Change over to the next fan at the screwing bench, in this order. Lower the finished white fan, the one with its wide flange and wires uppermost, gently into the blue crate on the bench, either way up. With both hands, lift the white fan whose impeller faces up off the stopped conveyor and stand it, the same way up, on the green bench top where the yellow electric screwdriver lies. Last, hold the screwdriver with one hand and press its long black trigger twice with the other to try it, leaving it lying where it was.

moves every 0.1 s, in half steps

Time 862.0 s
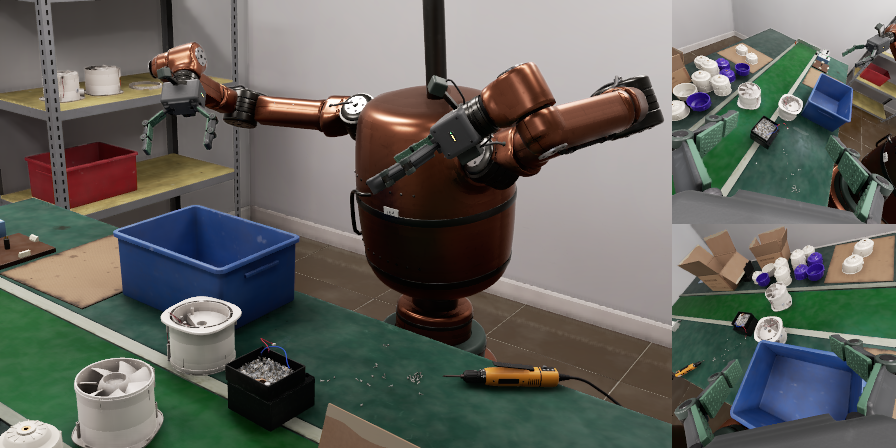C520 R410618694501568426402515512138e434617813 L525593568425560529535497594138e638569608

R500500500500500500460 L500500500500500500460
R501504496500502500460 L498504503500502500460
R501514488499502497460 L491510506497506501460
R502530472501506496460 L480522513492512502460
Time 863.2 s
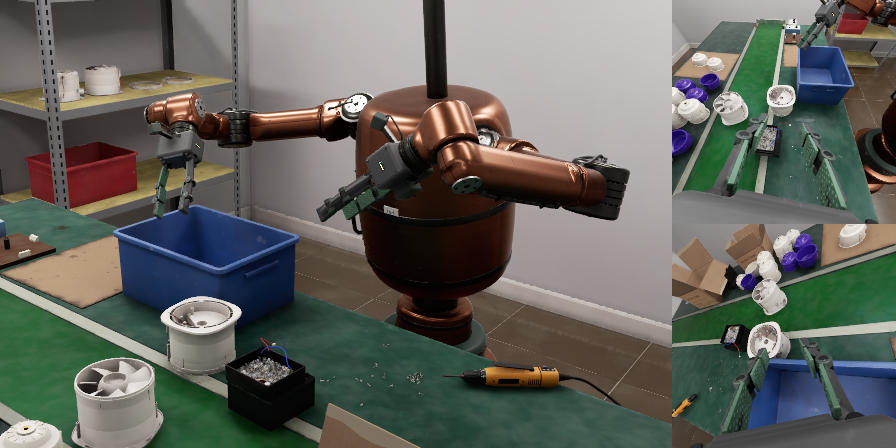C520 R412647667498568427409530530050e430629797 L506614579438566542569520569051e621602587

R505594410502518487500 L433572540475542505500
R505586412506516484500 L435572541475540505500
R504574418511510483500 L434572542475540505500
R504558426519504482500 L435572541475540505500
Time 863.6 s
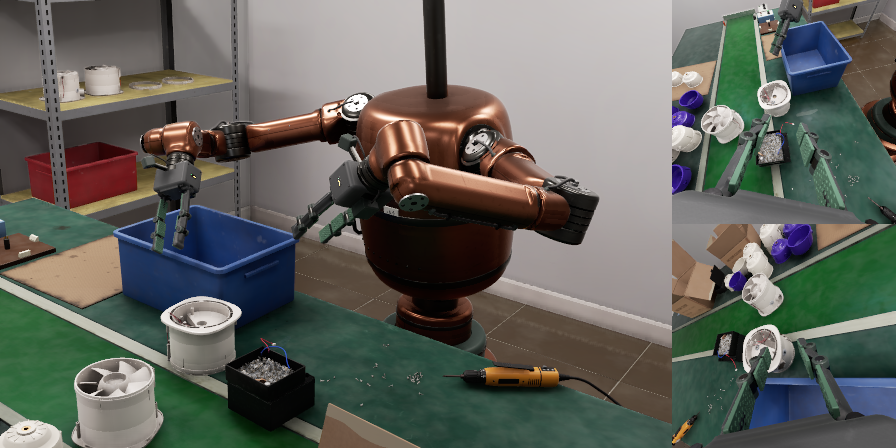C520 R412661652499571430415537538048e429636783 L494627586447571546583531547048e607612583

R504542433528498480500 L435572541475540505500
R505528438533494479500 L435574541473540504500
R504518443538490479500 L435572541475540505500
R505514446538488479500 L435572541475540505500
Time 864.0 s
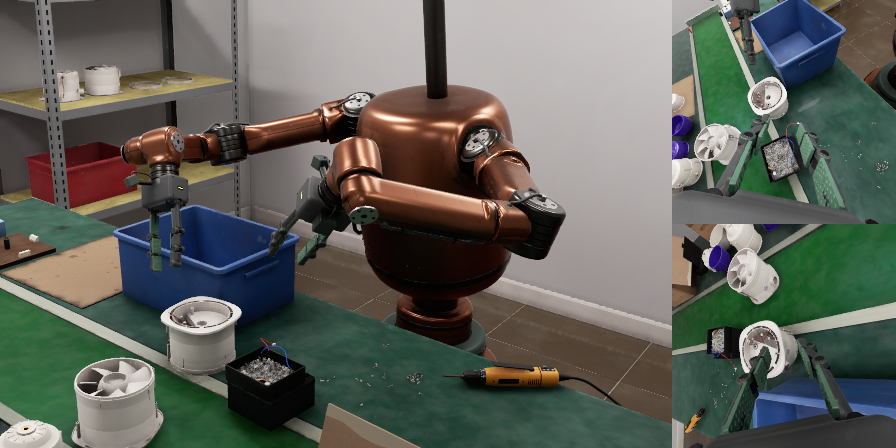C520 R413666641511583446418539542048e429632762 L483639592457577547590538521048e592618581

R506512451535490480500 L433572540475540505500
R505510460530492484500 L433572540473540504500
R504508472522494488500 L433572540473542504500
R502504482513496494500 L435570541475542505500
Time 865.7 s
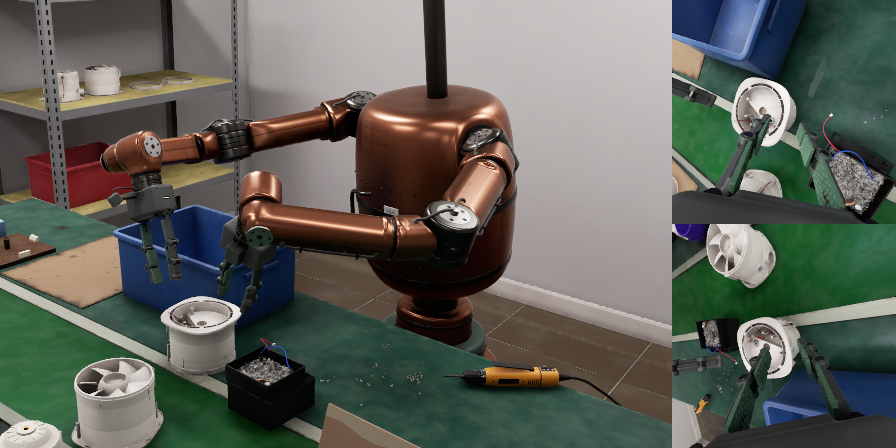C520 R414670634523590463420539545048e435623736 L455670608476590536581539456048e556627588

R514544490500498500500 L488544518500498500500
R518554488 L485552523500498500500
R518558488500498500500 L483558522
R518554488 L482554519
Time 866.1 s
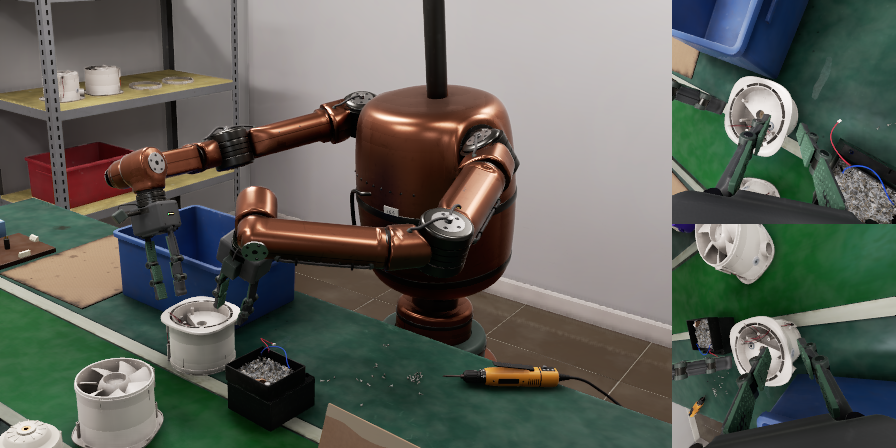C520 R417679632524590463419539544048e436627735 L453679612476590536582539457048e555631590

R517548489 L485550516
R516540491 L486540510
R513534494 L489534509
R511524495 L491524506
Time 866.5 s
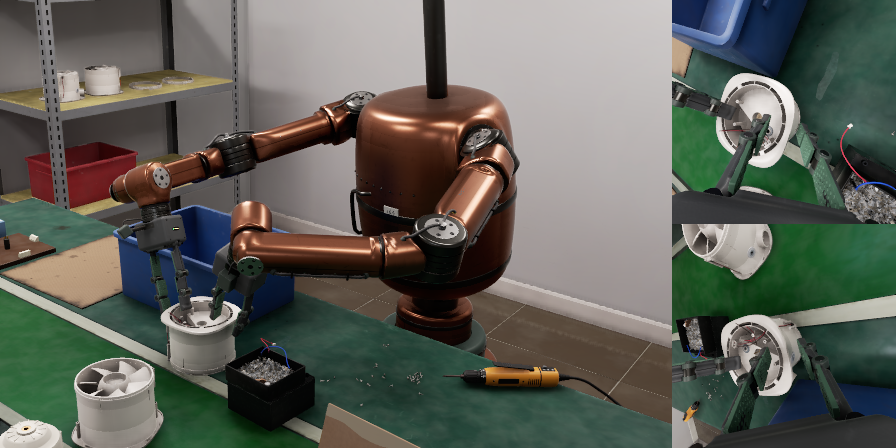C520 R420686630524590464419539544048e438631734 L450686613476590536582539457048e553635592

R507516497 L495516504
R504508498
L499502502
hold
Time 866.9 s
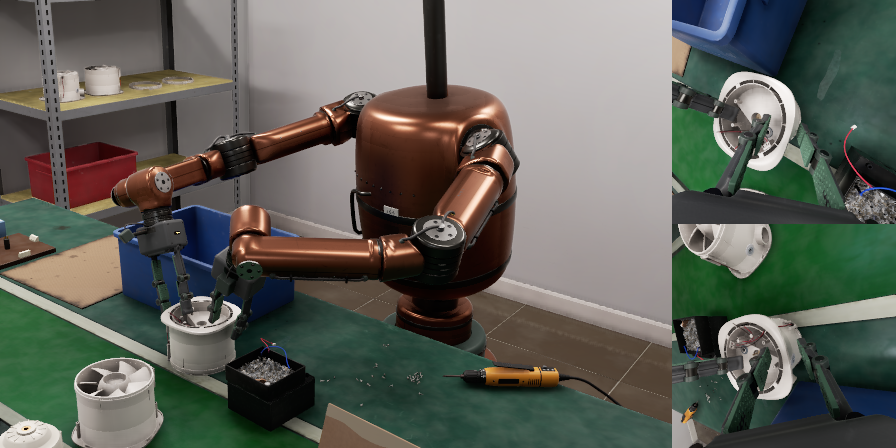C520 R420688630524590463419539544048e438633734 L450688614476590536582539457048e552636592

R500498500500500500460 L499500502500498500460
R502498501500498500460 L500498500500498500460
R502498501500498500460 L502498501500500500460
R502498501500500500460 L502498501500500500460
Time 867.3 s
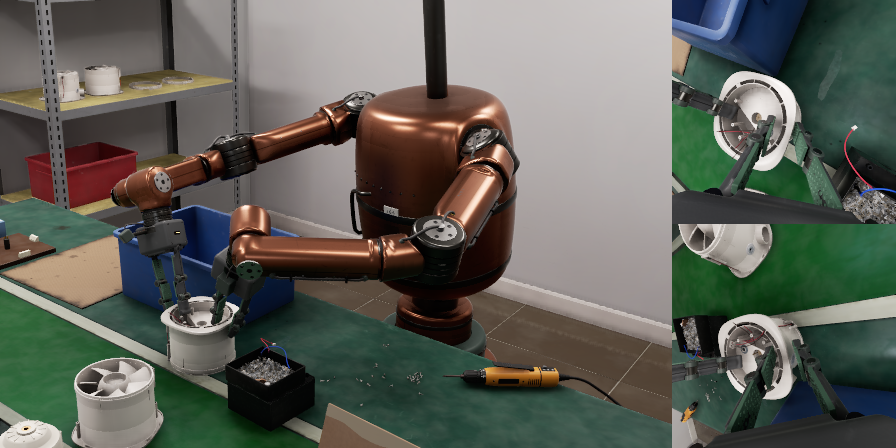C520 R420688630524590464419539544027e438633734 L450688614476590536582539458029e552636592

hold
L500500500
hold
hold
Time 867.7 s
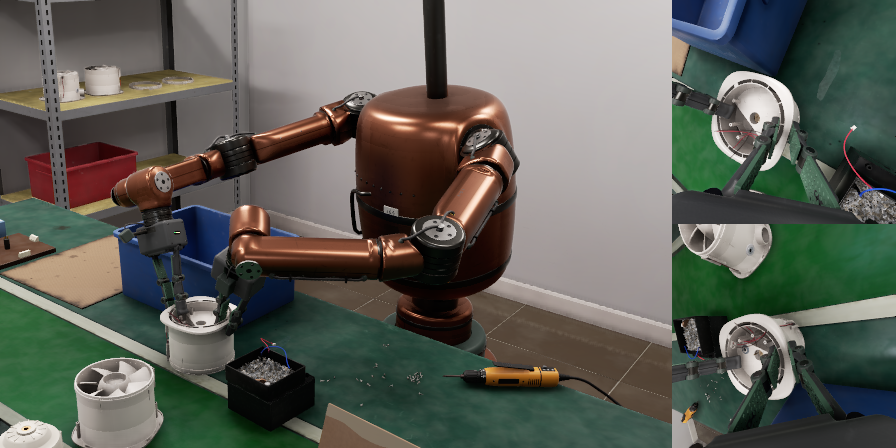C520 R420688630524590464419539544017e438632734 L450688614477590536582538458018e552636592

hold
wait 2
R499494497 L498492499
R499488494 L498484496
R498474489 L495472489
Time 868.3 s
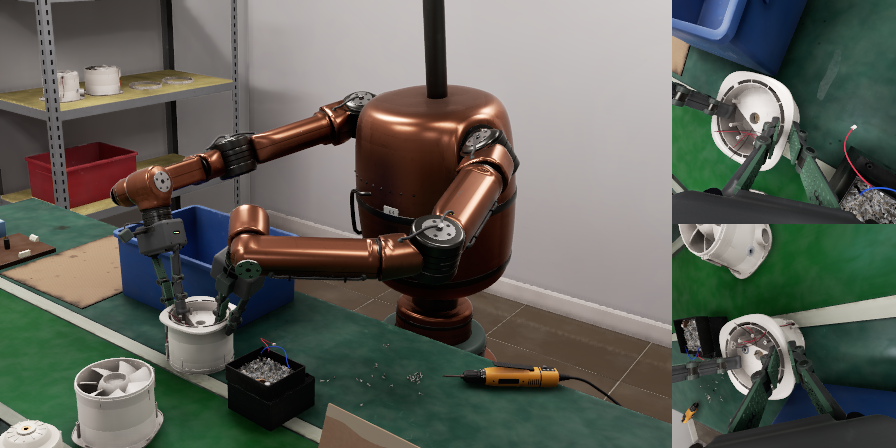C520 R420687629524590464419539544017e438632733 L449687613477590536582538457018e552635592

R496462485 L496458485
R495454482 L493450481
R494452479 L493450481
R495460482 L494458484
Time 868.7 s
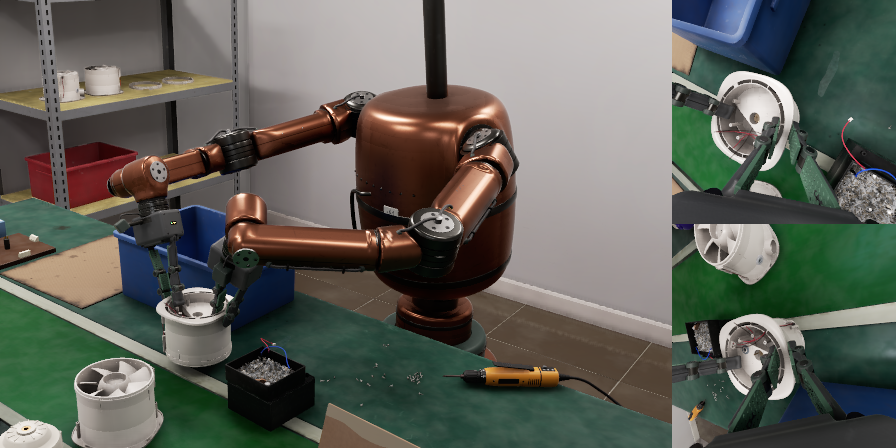C520 R419680626524590464419539544017e439627729 L449680611477590536582538457017e550632592

R498470489 L496466488
R499484494 L498478492
hold
R500498500
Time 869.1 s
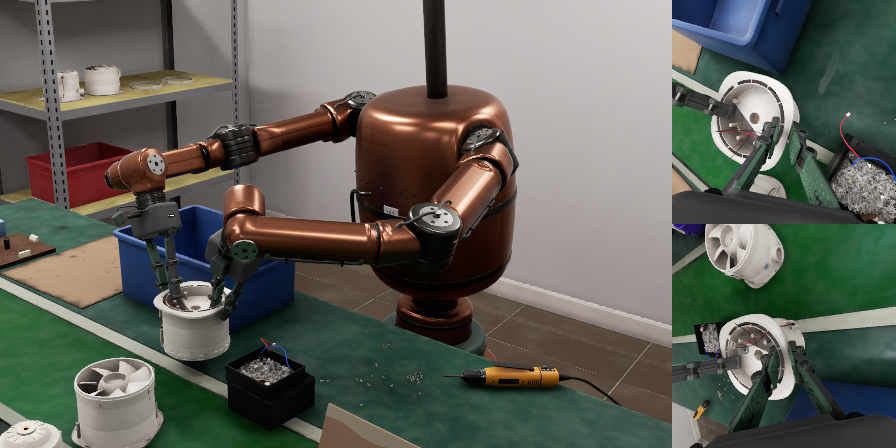C520 R419676625524590464419539544017e440624727 L448676609477591536582538457017e549629592

hold
hold
R502490501 L500486500
R500478500 L498474499
R499454497 L498452496501500503500
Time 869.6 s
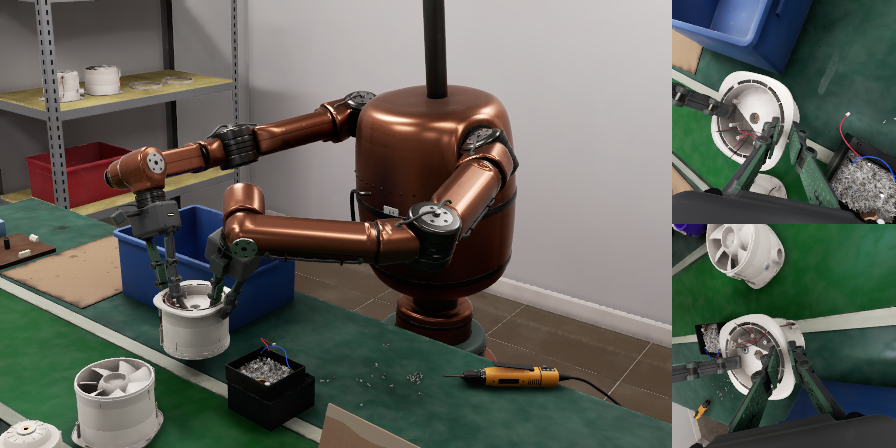C520 R419675624524590464419539544017e440624727 L448675609477591536582538457017e549629592

R501432496 L499430494
R501412496499502502500 L498410492501502503500
R501398496 L497396491
R501390496500502500500 L497388491502502501500
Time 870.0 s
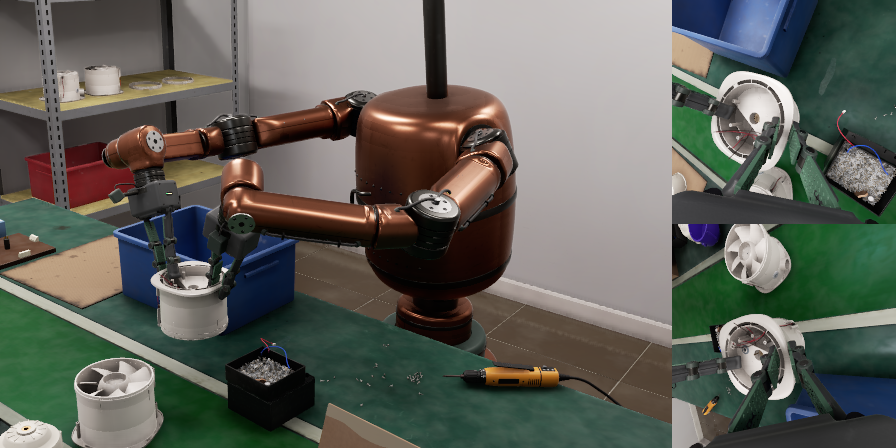C520 R418662624523590463420539545017e440616725 L448662607477591536581538456017e547622592

R499388494500502500500 L497384491502502501500
R499390497 L497388493
R499398504500502500500 L496394502502502501500
R498414525 L494412520
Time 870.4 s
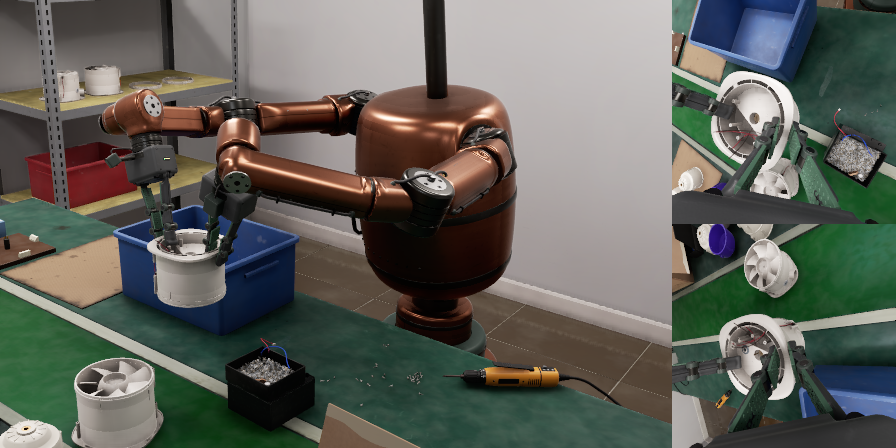C520 R418643623523590463420539546017e442605722 L447644606478591536581538455017e543612593

R495434547500502500500 L491432542502502501500
R493460572500502500500e456508577 L488458569501502503500
R490480594500504500500e445528601 L486476589502504501500
R490492609 L485490603502504501500
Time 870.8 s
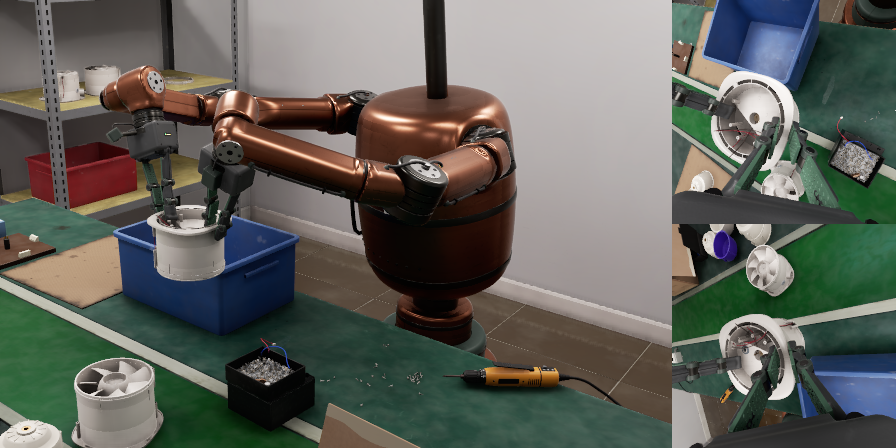C520 R417634633521590462421539548017e436604733 L445635616478591536580538453017e540608595

R489498615500504500500 L485494610502504501500
R490498616 L485496613503504502500
R492500617503502499500 L488496612503504502500
R490500616503502499500 L486498611503504502500
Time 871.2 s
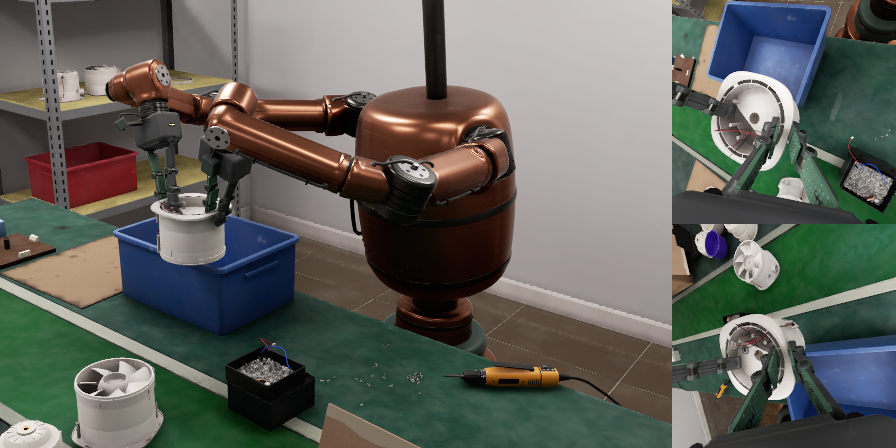C520 R414634652520590461423539550017e428609753 L443634634479591537578538451017e535609598

R490502616503502499500 L485498613502504501500
R489500618501502498500 L485498613502504501500
R491500619503502499500 L485498613502504501500
R490500616502502501500 L486498611
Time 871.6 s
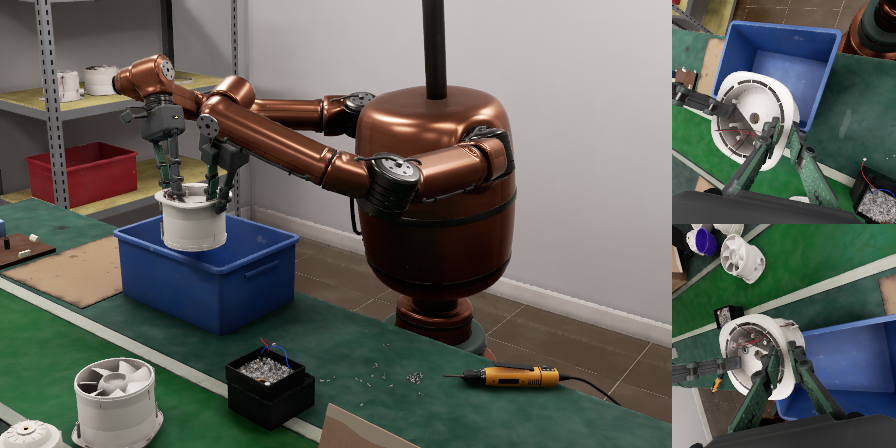C520 R412634672519590460424539552017e426612772 L440634653481591538577538449017e528609603

R491500614503502499500 L486498611501504503500
R491500614503502499500 L485498610
R491502614503502499500 L485500610502504501500
R492512605502502501500 L487510599503504502500
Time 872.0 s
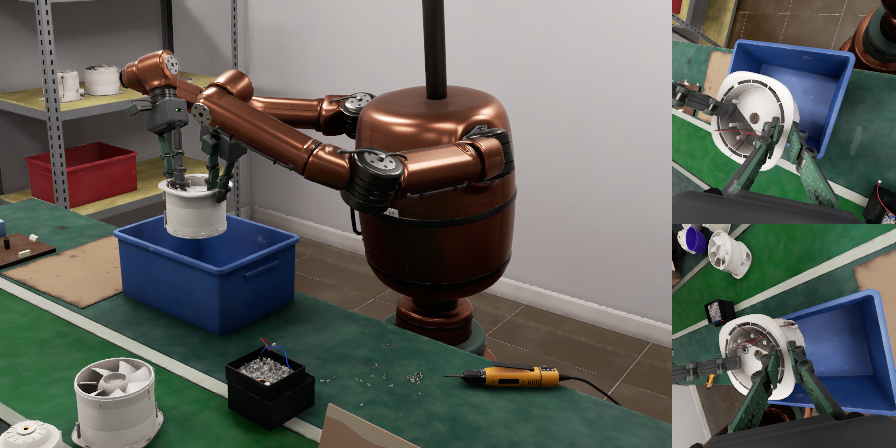C520 R410634691518590460426539554017e427613790 L437634672482591538576538447017e521608610

R494526589502502501500 L489524586
R497548565 L492548562503502502500
R497570544503500499500 L494568542
R499590523e515544536 L496590521502502501500
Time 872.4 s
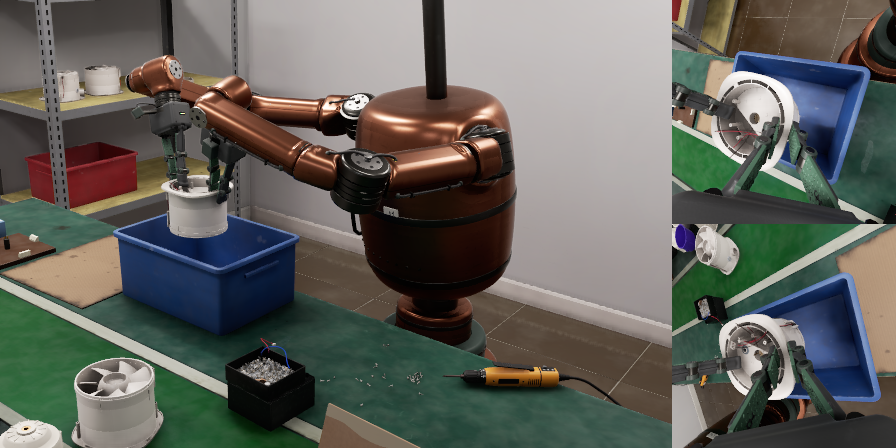C520 R409641704518590460427539556017e430615803 L435641684482591539575538445017e516611615

R501604510500500500500 L497602508
R503612502500500500500 L500610500501502503500
R504614501502500501500 L501612498
R503614499502500501500 L499614497
